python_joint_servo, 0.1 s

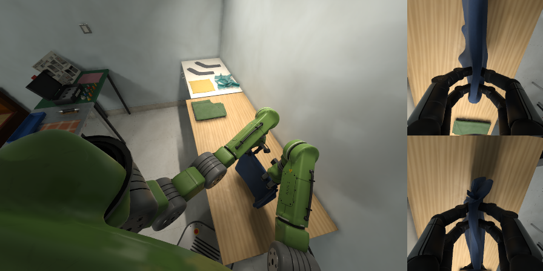R joints -9 -29 82 63 114 155 -14, 442 -142 1054, -1 0 -100, -73 68 0, 3, tips 19 -10 145, 18 9 145, -18 9 145, -18 -9 145. L joints -24 18 51 39 52 -138 32, 564 -13 1054, 1 0 -100, -72 69 0, 4, tips 18 11 145, 18 -9 144, -18 -11 144, -18 11 144. Torso joints 845. Base. Camera 102 33 1686, 56 28 -78, 45 -89 0
right.servo_j([-0.155, -0.511, 1.424, 1.094, 1.991, 2.699, -0.246])
right.gripper.move(0.003)
right.move_thumb(0.019, -0.010, 0.145)
right.move_index(0.018, 0.009, 0.145)
right.move_middle(-0.018, 0.009, 0.145)
right.move_ring(-0.018, -0.009, 0.145)
left.servo_j([-0.414, 0.317, 0.898, 0.673, 0.909, -2.404, 0.563])
left.gripper.move(0.004)
left.move_thumb(0.018, 0.011, 0.145)
left.move_index(0.018, -0.009, 0.144)
left.move_middle(-0.018, -0.011, 0.144)
left.move_ring(-0.018, 0.011, 0.144)
torso.move(0.845)
base.move(0.000, 0.000, 0.000)

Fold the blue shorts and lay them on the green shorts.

right.servo_j([-0.167, -0.443, 1.479, 0.979, 1.970, 2.713, -0.337])
right.gripper.move(0.000)
right.move_thumb(0.019, 0.012, 0.133)
right.move_index(0.018, -0.023, 0.126)
right.move_middle(-0.018, -0.022, 0.126)
right.move_ring(-0.018, 0.023, 0.125)
left.servo_j([-0.381, 0.306, 0.964, 0.636, 0.938, -2.446, 0.656])
left.gripper.move(0.000)
left.move_thumb(0.018, -0.010, 0.134)
left.move_index(0.018, 0.020, 0.127)
left.move_middle(-0.018, 0.020, 0.126)
left.move_ring(-0.018, -0.020, 0.126)
